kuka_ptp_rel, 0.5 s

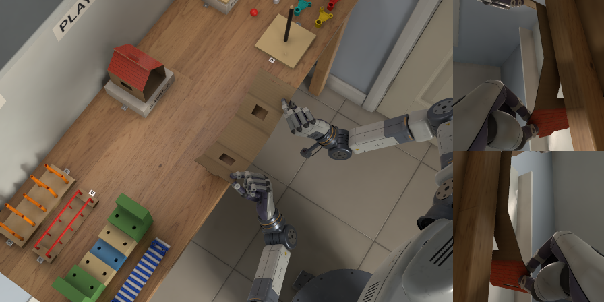R joints 22 54 -69 83 -114 -82 97, 546 -334 62, 88 -31 37, 3 79 61, 0, tips 15 40 124, 17 52 125, 6 44 64, -10 41 57, -22 41 52. L joints 35 6 -89 71 -103 -78 52, 541 -71 64, 85 32 41, -7 85 -52, 0, tips 15 -41 124, 17 -52 125, 6 -44 64, -10 -41 57, -21 -41 52. Torso joints 643. Base. Camera 306 327 1551, 19 -29 -94, -82 -57 1

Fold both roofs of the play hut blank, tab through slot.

R: PTP_REL {A1 6.85, A2 0.63, A3 -2.69, A4 -4.64, A5 -11.23, A6 3.73, A7 1.18}
R: SET_middle({middle_x 0.0, middle_y 1.1, middle_z -0.5})
R: SET_ring({ring_x -0.6, ring_y 2.1, ring_z -0.8})
R: SET_little({little_x -0.3, little_y 0.9, little_z -0.7})
L: PTP_REL {A1 8.54, A2 5.18, A3 -4.54, A4 5.03, A5 1.45, A6 14.49, A7 -6.80}
L: SET_middle({middle_x 0.1, middle_y -1.1, middle_z -1.4})
L: SET_ring({ring_x -0.9, ring_y -0.7, ring_z -0.7})
